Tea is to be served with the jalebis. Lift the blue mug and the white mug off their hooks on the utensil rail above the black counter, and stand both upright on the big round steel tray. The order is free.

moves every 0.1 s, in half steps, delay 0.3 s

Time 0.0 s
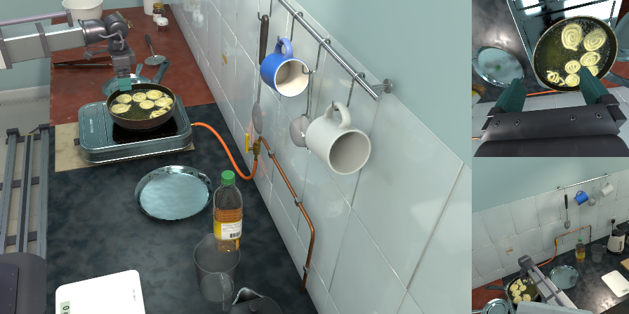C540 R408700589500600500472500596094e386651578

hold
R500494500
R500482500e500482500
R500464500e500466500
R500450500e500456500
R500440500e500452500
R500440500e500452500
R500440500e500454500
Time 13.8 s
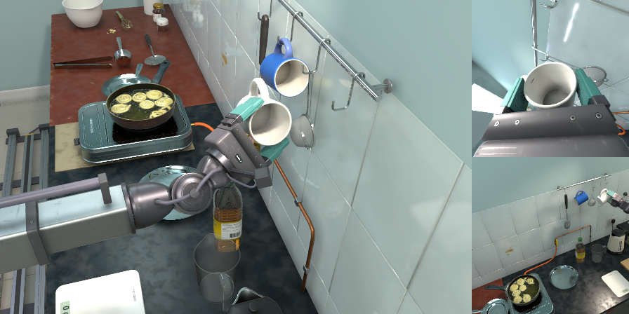C540 R515616416571465561554583485080e456633378

R456528616483498508500
R455530618481498507500
R455530618481496507500
R453530618481496507500
R454528616481496507500
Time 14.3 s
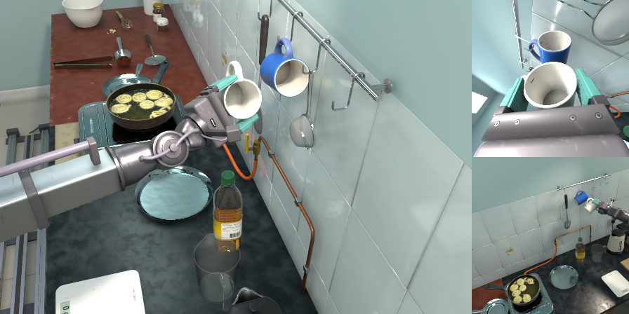C540 R502624450573482566547583471080e446633402

R454528616480496505500
R456524610474498497500
R458522602468498489500
R459520592466496482500
R461520583464494479500
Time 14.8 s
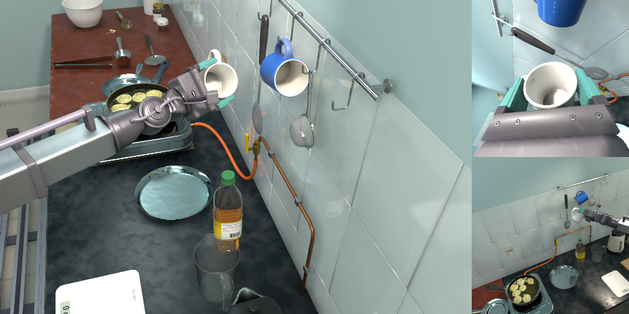C540 R491632480572498570545578457080e438633426

R463518577462494479500
R463516577462494479500
R461516578464494479500
R458518579463492477500
R457518577463492477500
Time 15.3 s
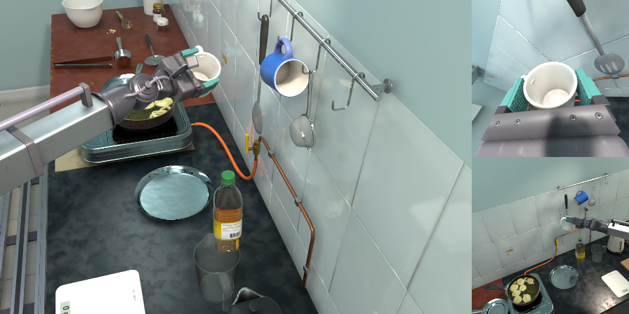C540 R481637502570509571558551436080e431633447

R456516573465492477500
R458514565470492481500
R465512556473492484500
R473510542481494488500
R481506528488496490500
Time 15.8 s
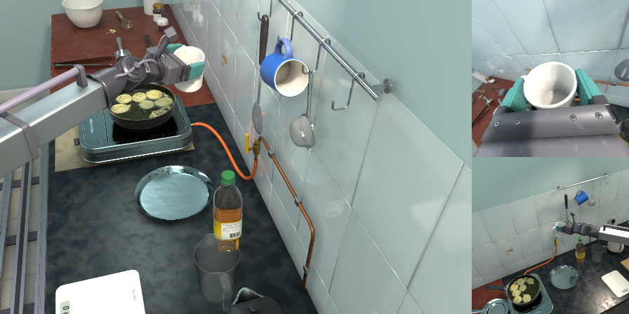C540 R471641520569517570568519429080e424633465

R490502512
hold
R498498499500500500500
hold
hold
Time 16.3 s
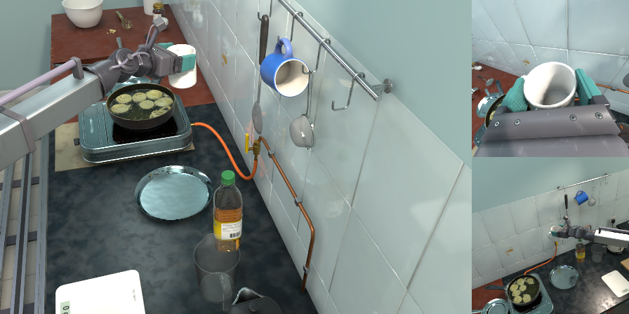C540 R465644530568521570572501431080e419633474

R501500498
R501504498
R500512500e500512500
R500520500500500500500e500520500
R500526500e500526500
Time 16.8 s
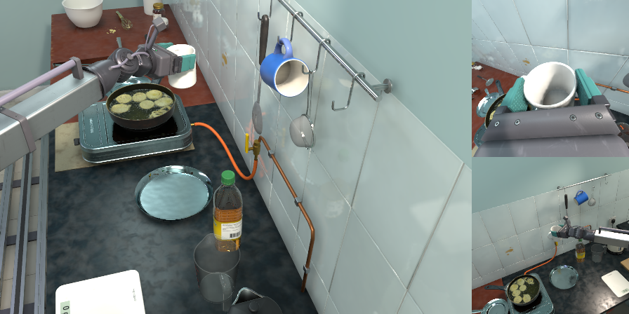C540 R465644530568521570572501431080e419633474

R501532498e500532500
R500540500e500540500
R500546500e500546500
R500552500e500546500
R498556499e500548500
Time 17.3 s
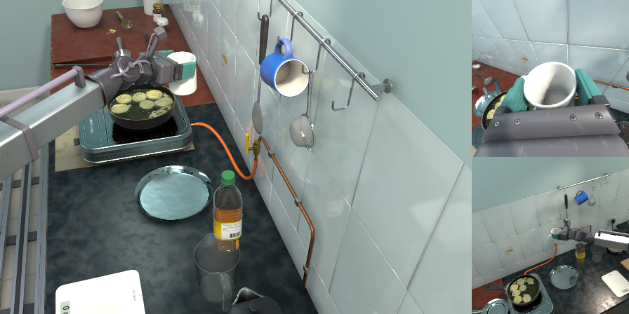C540 R465650530568522570572501430080e419639474

R498556499e500546500
R500554500e500546500
R500552500e502546501
R501554498e500546500
R499552498e500546500
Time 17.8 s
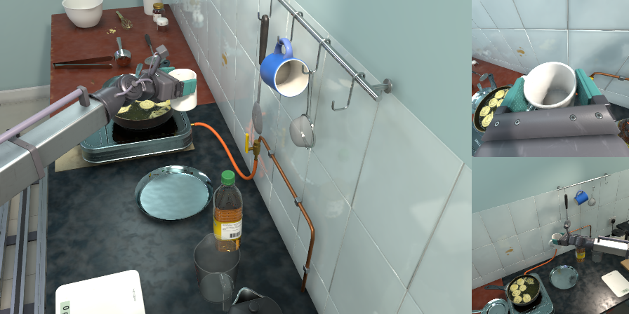C540 R465662530568523570572501430080e419651474

R500550500e500546500
R500550500e500546500
R500552500e500546500
R498552499e500546500
R500552500e500546500
